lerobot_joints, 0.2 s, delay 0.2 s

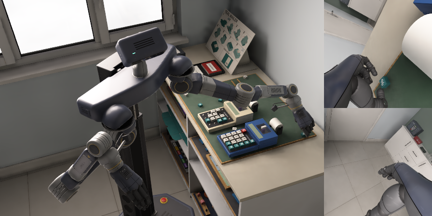R joints 104 69 -36 129 94 -109 15, 276 -364 320, 1 0 -100, 100 1 1, 96, tips 15 -12 123, 21 106 124, 4 106 125, -13 107 122, -28 104 102. L joints 38 72 91 21 -40 -68 -125, 576 595 32, 25 27 -93, -73 68 0, 19, tips 17 -23 107, 17 -70 108, 7 -43 74, -10 -40 66, -22 -40 59. Torso joints 591. Base. Camera 940 -962 1406, -50 60 -62, 80 60 -7
{"right_j1.pos": 103.9, "right_j2.pos": 68.6, "right_j3.pos": -36.3, "right_j4.pos": 129.4, "right_j5.pos": 94.2, "right_j6.pos": -108.7, "right_j7.pos": 14.7, "right_grip.pos": 100, "right_thumb_x.pos": 14.9, "right_thumb_y.pos": -12.0, "right_thumb_z.pos": 123.1, "right_index_x.pos": 21.1, "right_index_y.pos": 105.7, "right_index_z.pos": 124.2, "right_middle_x.pos": 3.9, "right_middle_y.pos": 106.3, "right_middle_z.pos": 125.3, "right_ring_x.pos": -12.5, "right_ring_y.pos": 106.7, "right_ring_z.pos": 121.6, "right_little_x.pos": -28.1, "right_little_y.pos": 104.4, "right_little_z.pos": 102.2, "left_j1.pos": 37.7, "left_j2.pos": 71.9, "left_j3.pos": 91.0, "left_j4.pos": 20.6, "left_j5.pos": -39.5, "left_j6.pos": -67.8, "left_j7.pos": -125.4, "left_grip.pos": 20, "left_thumb_x.pos": 16.8, "left_thumb_y.pos": -22.7, "left_thumb_z.pos": 106.7, "left_index_x.pos": 17.0, "left_index_y.pos": -70.4, "left_index_z.pos": 108.2, "left_middle_x.pos": 6.6, "left_middle_y.pos": -43.0, "left_middle_z.pos": 73.6, "left_ring_x.pos": -9.8, "left_ring_y.pos": -40.5, "left_ring_z.pos": 65.7, "left_little_x.pos": -21.8, "left_little_y.pos": -39.6, "left_little_z.pos": 59.2, "t1.pos": 590.9, "forward.pos": 0.0, "left.pos": 0.0, "turn_left.pos": 0.0}

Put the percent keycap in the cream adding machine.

{"right_j1.pos": 103.9, "right_j2.pos": 68.6, "right_j3.pos": -36.3, "right_j4.pos": 129.4, "right_j5.pos": 94.2, "right_j6.pos": -108.7, "right_j7.pos": 14.7, "right_grip.pos": 100, "right_thumb_x.pos": 14.9, "right_thumb_y.pos": -12.0, "right_thumb_z.pos": 123.1, "right_index_x.pos": 21.1, "right_index_y.pos": 105.6, "right_index_z.pos": 124.3, "right_middle_x.pos": 3.9, "right_middle_y.pos": 106.3, "right_middle_z.pos": 125.3, "right_ring_x.pos": -12.6, "right_ring_y.pos": 106.7, "right_ring_z.pos": 121.6, "right_little_x.pos": -28.2, "right_little_y.pos": 104.3, "right_little_z.pos": 102.2, "left_j1.pos": 38.3, "left_j2.pos": 71.2, "left_j3.pos": 91.0, "left_j4.pos": 19.3, "left_j5.pos": -39.3, "left_j6.pos": -66.6, "left_j7.pos": -125.5, "left_grip.pos": 13, "left_thumb_x.pos": 16.8, "left_thumb_y.pos": -27.7, "left_thumb_z.pos": 106.7, "left_index_x.pos": 17.0, "left_index_y.pos": -65.4, "left_index_z.pos": 108.2, "left_middle_x.pos": 6.6, "left_middle_y.pos": -43.0, "left_middle_z.pos": 73.7, "left_ring_x.pos": -9.8, "left_ring_y.pos": -40.4, "left_ring_z.pos": 64.9, "left_little_x.pos": -21.7, "left_little_y.pos": -39.6, "left_little_z.pos": 59.3, "t1.pos": 590.9, "forward.pos": 0.0, "left.pos": 0.0, "turn_left.pos": 0.0}
